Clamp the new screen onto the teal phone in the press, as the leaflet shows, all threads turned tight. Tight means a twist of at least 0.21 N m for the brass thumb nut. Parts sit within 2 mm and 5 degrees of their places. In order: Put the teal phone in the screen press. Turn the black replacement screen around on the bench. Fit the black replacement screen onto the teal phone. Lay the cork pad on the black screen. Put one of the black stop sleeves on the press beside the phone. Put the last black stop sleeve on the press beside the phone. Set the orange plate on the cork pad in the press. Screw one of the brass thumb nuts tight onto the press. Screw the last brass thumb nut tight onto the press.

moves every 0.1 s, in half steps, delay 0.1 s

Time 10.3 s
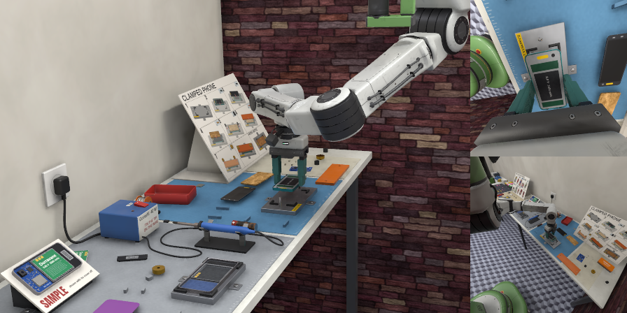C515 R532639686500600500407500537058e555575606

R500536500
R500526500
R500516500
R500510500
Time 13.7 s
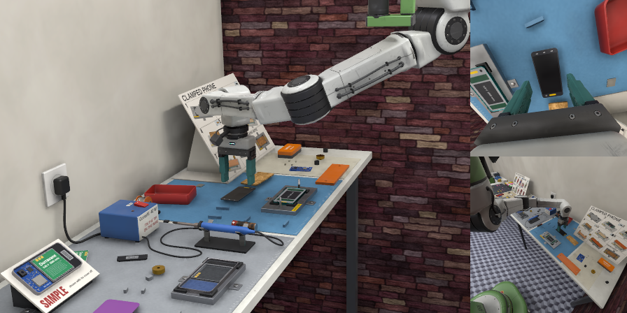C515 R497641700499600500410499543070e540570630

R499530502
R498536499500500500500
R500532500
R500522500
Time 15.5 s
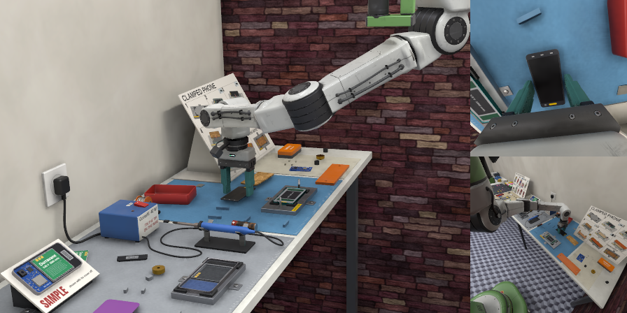C515 R496649700500600500410500544058e541574632

R500498500500500500497
hold
R501500498500500500497
hold
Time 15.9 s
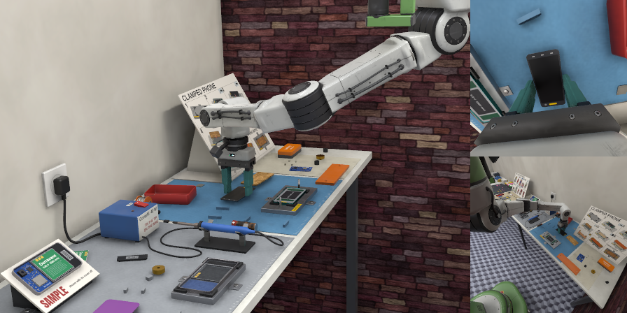C515 R496649700500600500410500544055e541574632

R500500500500500500497
hold
R502500501500500500497
hold
R500502500500500500497
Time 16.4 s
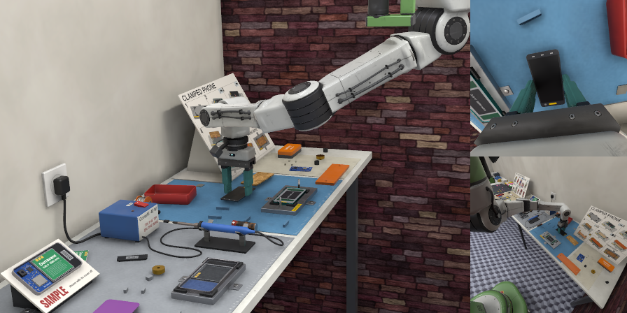C515 R496649700500600500410500544052e541574632

R500500500500500500497
hold
R500498500500500500497
R500500500
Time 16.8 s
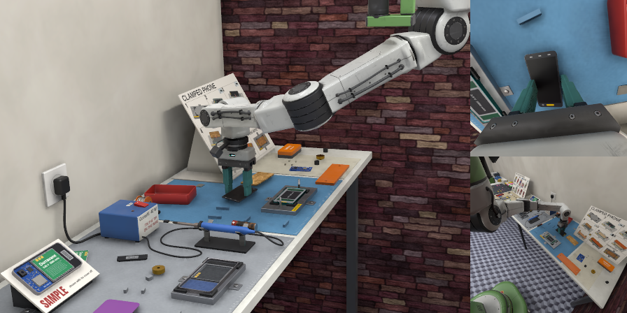C515 R496649700500600500410500544046e541574632

R500500500500500500497
hold
R500500500500500500497
hold
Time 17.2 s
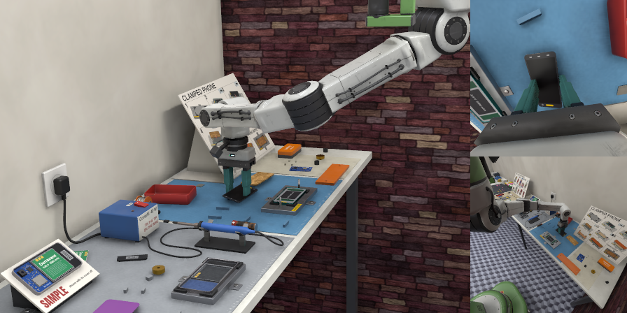C515 R496649700500600500410500544043e541574632

R500500500500500500497
hold
R500502500500500500497
hold
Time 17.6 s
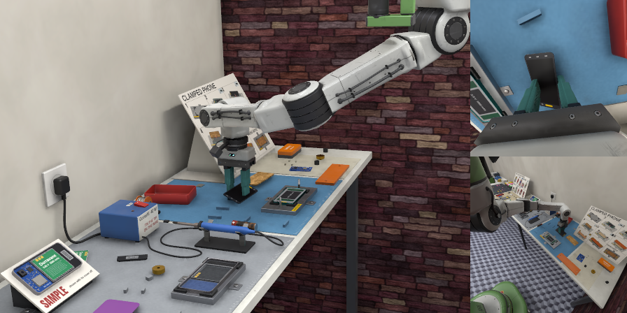C515 R496649700500600500410500544037e541574632

R500502500500500500497
hold
R500504500499500502497
hold
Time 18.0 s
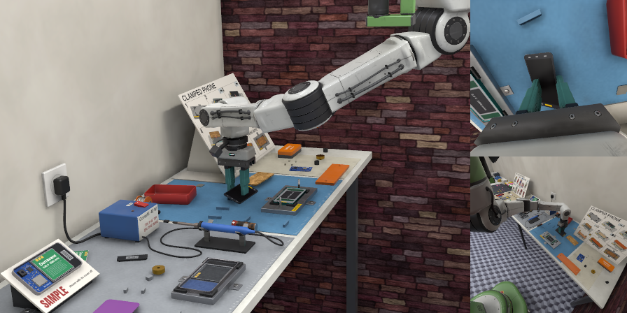C515 R496649700501600500410501544032e540574632

R502504501502500501497
hold
R500504500500500500497
hold
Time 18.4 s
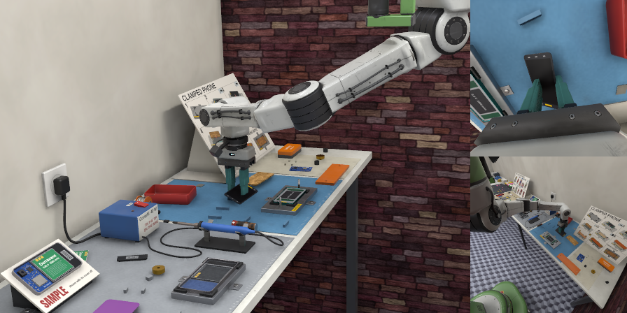C515 R496649700500600500410500543029e541574632

R500504500499500502497
hold
R502506501502500501497
hold
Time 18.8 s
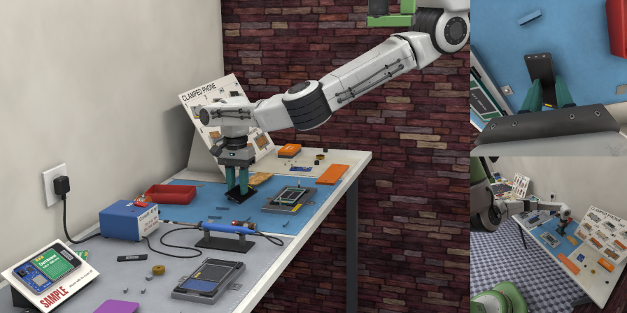C515 R496648700500600499410501543028e540574632

R502506501500500500497
hold
hold
R502504501501500503500
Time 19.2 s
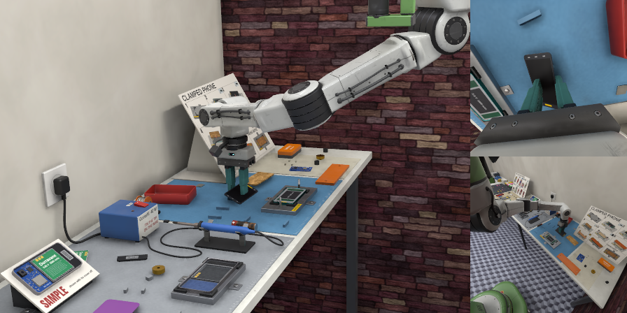C515 R496649700501600500410501543028e540574633

hold
R502506501499500502497
hold
hold
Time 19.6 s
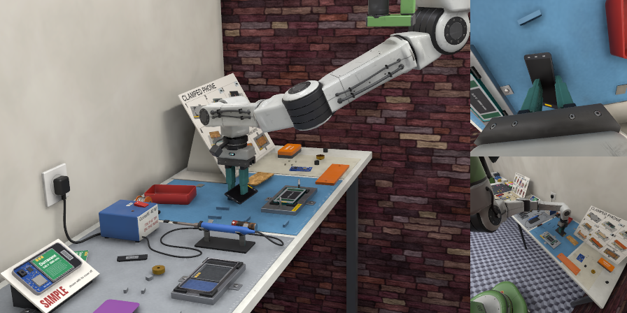C515 R496648700500600499410501543028e540574632

R502506501502500501497
hold
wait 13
R500500500500500500500
hold
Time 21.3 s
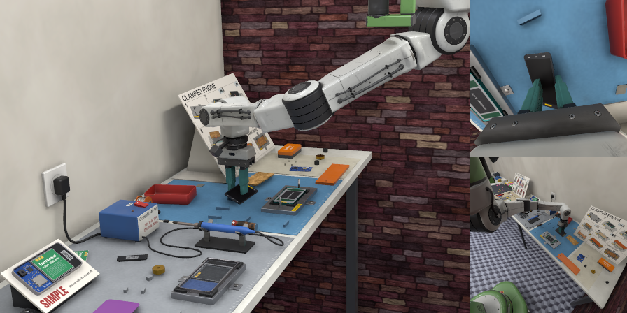C515 R496648700500600500410501543028e540574632

R500502500500500500497
R500504500500500500497
hold
R500500500
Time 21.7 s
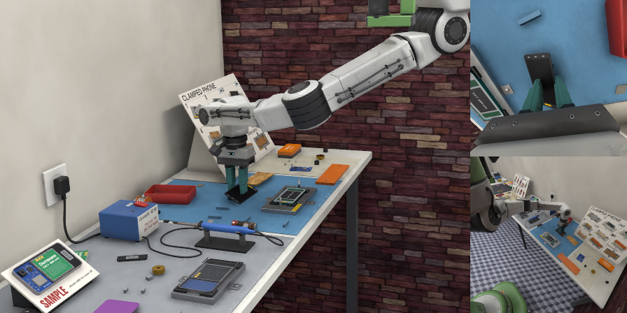C515 R496648700501600500410501543026e540574633

R500500500500500500497
R500500500500500500497
R500502500499500502497
R500502500501500503497
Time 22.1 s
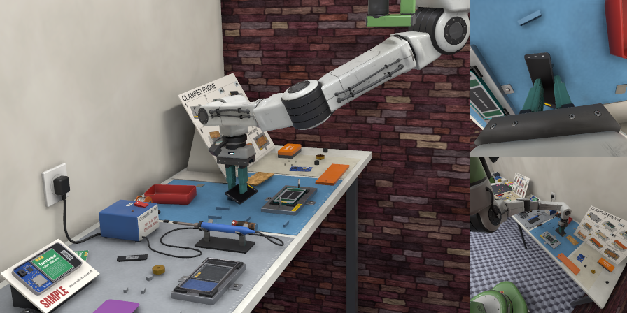C515 R496648700502600499410502544024e540574633

R500504500502500501497
R500504500500500500540
R500504500500500500540
R500504500499500502540
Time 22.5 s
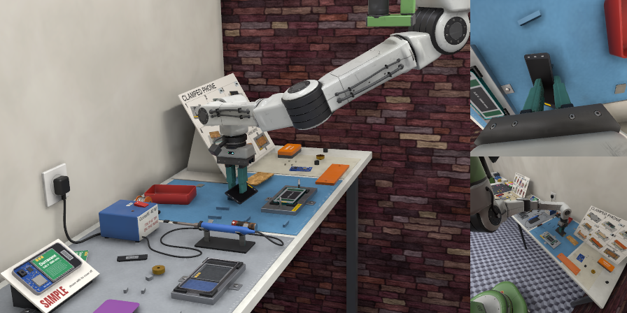C515 R496648700502600499410502544023e540574633

R500504500501500503540
R500500500502500501540
R501498498500500500540
R500498500500500500539
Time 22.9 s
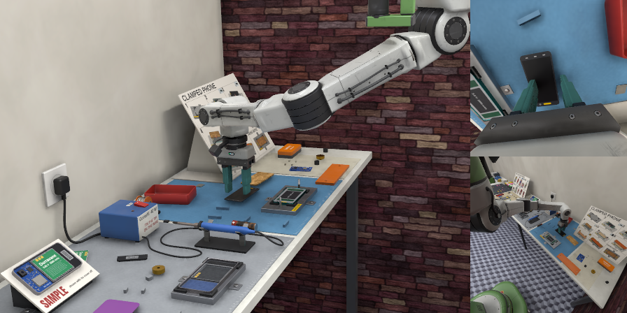C515 R496648700501600500410501544051e540574633

hold
hold
hold
hold
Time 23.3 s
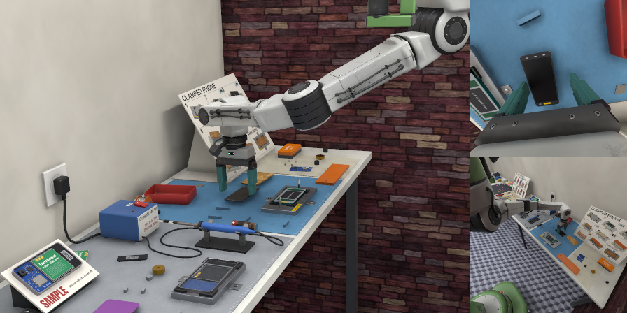C515 R496648700501600500410501544087e540574633

hold
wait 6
R508506497499500502500
R516512493500500504497
R518514492
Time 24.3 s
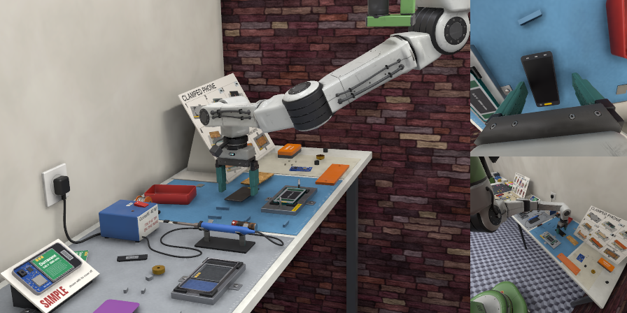C515 R497649700500600500410500544090e541574632

R513510495
R507506499
hold
hold
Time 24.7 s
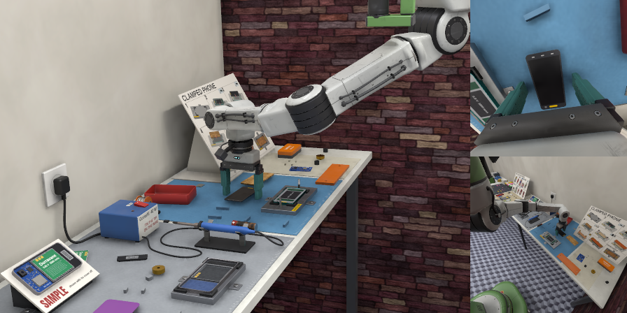C515 R499651699499600500410499544090e542576630

hold
R500498500500500500497
hold
R500498500500500500497
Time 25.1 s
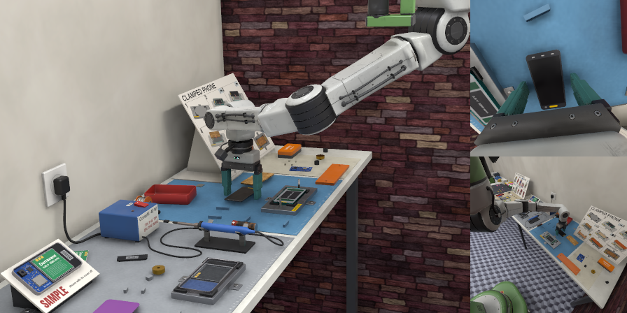C515 R499651699499600500410499544083e542576630

hold
R500500500500500500497
hold
R502500501500500500497
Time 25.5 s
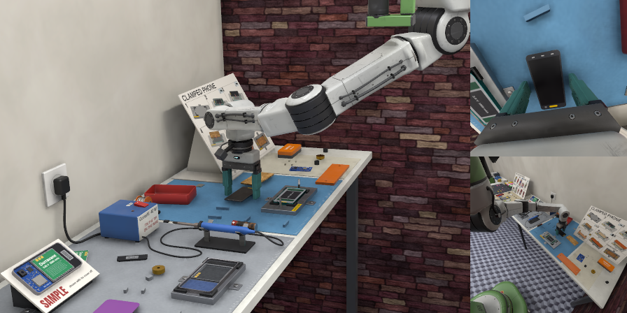C515 R499651699499600500410499544077e542576630

hold
R500500500500500500497
hold
R500498500500500500497
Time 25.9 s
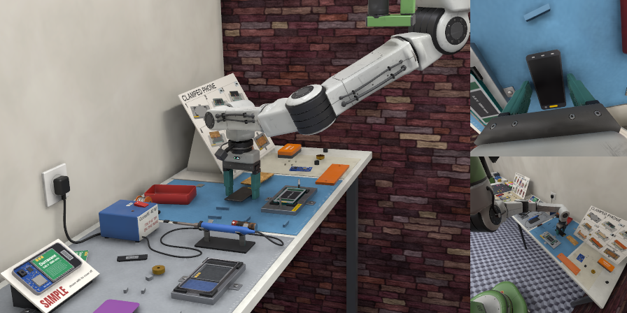C515 R499651699499600500410499544071e542576630

hold
R500498500500500500497
hold
R500500500500500500497
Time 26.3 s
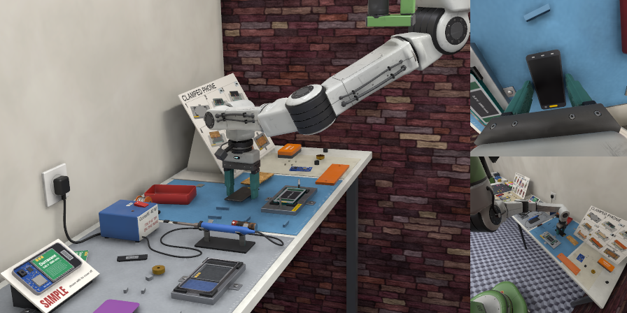C515 R499651699499600500410499544065e542576630

hold
R503500499500500500497
hold
R500500500500500500497
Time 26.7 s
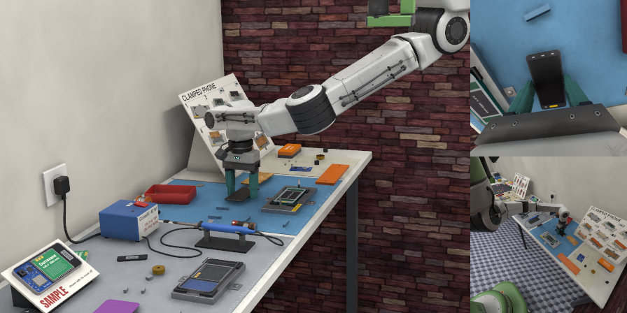C515 R499651699499600500410499544059e542576630

hold
R500498500500500500497
hold
R500498500500500500497
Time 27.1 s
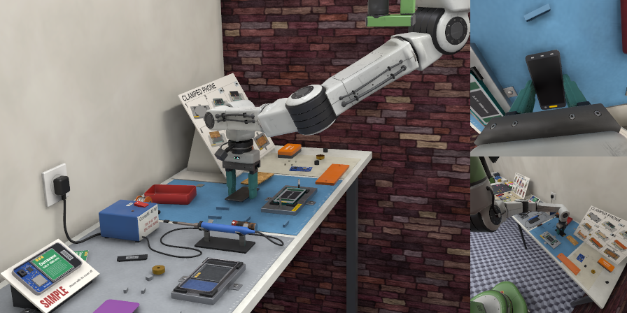C515 R499651699499600500410499544055e542576630

hold
R500500500500500500497
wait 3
R500486500
R503470499500496500500
R508452497500478500500
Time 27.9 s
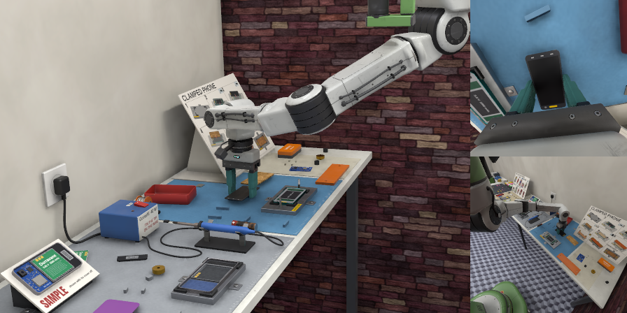C515 R499649699499600500410499543055e542576630

R518446494500454500500e501484477
R526456489500428500500e509496473
R533474488500408500500e517512475
R537490485500396500500e525528476
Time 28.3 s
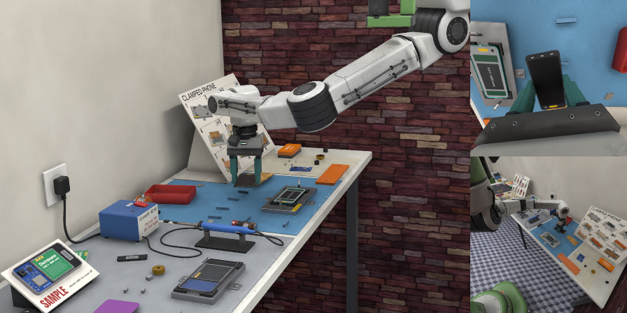C515 R503640697499600500400499506055e543573626

R538496485500394500500e529534477
R538498485503394499500e532538481
R538498485501396498500
R538500485500396500500
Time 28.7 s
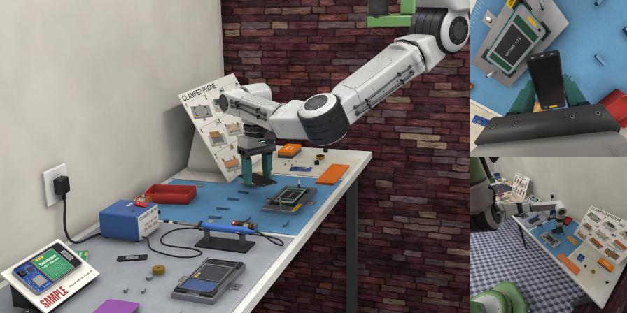C515 R511639694499600500423500436055e548580621

R536498487500394500500
R537498485500394500500e540546493
R537498485501394498500e529526486
R538498485501396498500e520508478
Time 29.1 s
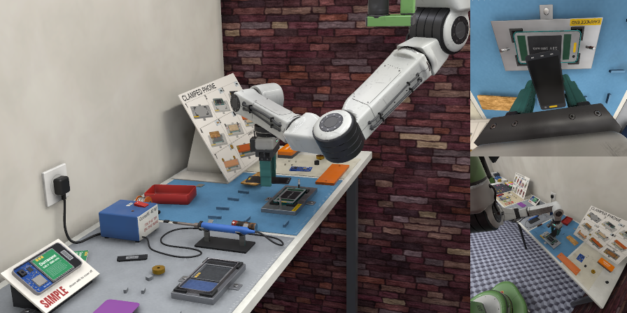C515 R519639691499600500487500401055e556590619

R537498485500396500500e511494472
R538500487500394500500e512494475
R536502487500396500500e516498476
R534504486501404498500e515498478
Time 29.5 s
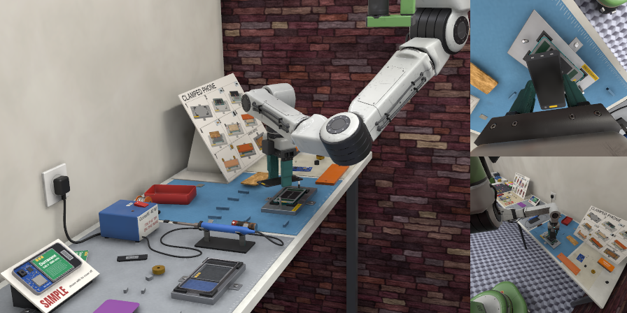C515 R526639688499600500558500419055e560590614

R531506489501416498500e520506482
R521510491500440500500e521516491
R512514496500464500500e518518499
R505510498500484500500
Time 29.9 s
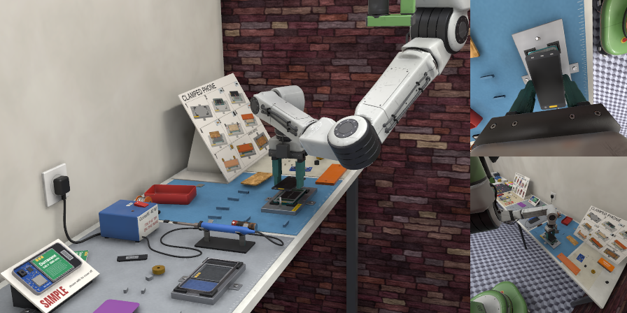C515 R532641686499600500591501459055e564591611

hold
R500500500500500500500
hold
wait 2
R490500504
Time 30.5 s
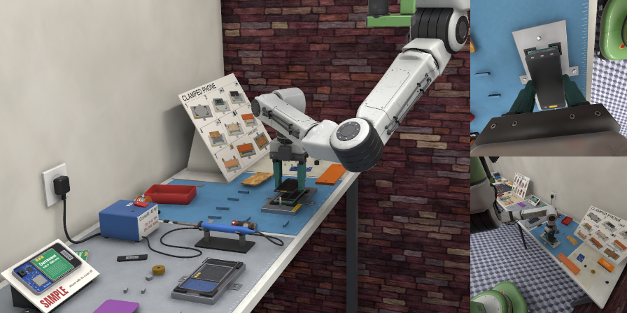C515 R532642686500600500593500463055e565593611

R472500510
R445502523500502500500
R422504531500504500500
R406506539500506500500e441474554
